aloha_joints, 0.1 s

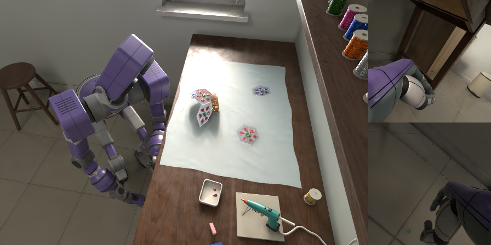R joints 37 13 -30 55 -104 17 92, 329 -88 84, 0 0 -100, 61 79 0, 12, tips 18 28 107, 18 67 108, 6 43 75, -10 40 66. L joints 36 8 -31 105 9 -22 63, 512 -80 425, 24 -86 -45, -97 -25 -3, 0, tips 14 -42 123, 17 -53 125, 6 -44 68, -10 -41 60. Torso joints 69. Camera 956 -173 1590, -52 36 -78, 57 82 -1
[0.627, 0.135, -0.536, 1.841, 0.163, -0.389, 1.097, 0.00, 0.014, -0.042, 0.123, 0.017, -0.053, 0.125, 0.006, -0.044, 0.068, -0.010, -0.041, 0.060, 0.646, 0.221, -0.526, 0.966, -1.821, 0.301, 1.610, 0.13, 0.018, 0.028, 0.107, 0.018, 0.067, 0.108, 0.006, 0.043, 0.075, -0.010, 0.040, 0.066, 0.069]

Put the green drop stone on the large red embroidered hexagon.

[0.628, 0.135, -0.537, 1.834, 0.165, -0.382, 1.096, 0.00, 0.015, -0.045, 0.122, 0.018, -0.050, 0.125, 0.006, -0.044, 0.068, -0.010, -0.041, 0.060, 0.652, 0.215, -0.525, 0.948, -1.794, 0.300, 1.579, 0.13, 0.018, 0.028, 0.107, 0.018, 0.066, 0.108, 0.006, 0.043, 0.075, -0.010, 0.040, 0.067, 0.069]
